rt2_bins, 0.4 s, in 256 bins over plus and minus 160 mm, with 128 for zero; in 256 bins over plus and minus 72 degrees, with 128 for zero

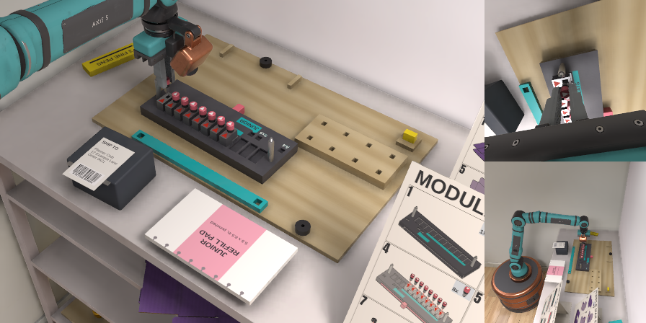R 793 32 921, -1 0 -100, 100 -9 -1, 14. Camera -61 -721 1820, 59 39 -71, 55 -84 -1

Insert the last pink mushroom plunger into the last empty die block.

0 128 127 119 128 127 128 235
